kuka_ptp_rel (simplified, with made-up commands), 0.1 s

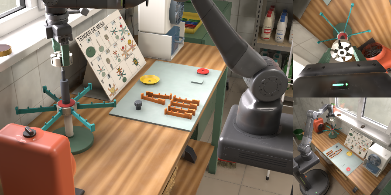R joints -25 49 38 0 92 153, 685 215 328, 0 0 -100, -78 62 -1, 68. Torso joints 537. Base. Camera 2 1255 859, 31 -82 -49, -94 -35 1

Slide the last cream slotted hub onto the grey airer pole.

PTP_REL {A1 -0.03, A2 -0.01, A3 0.27, A4 0.00, A5 -0.26, A6 0.03}
GRIP(58.0)
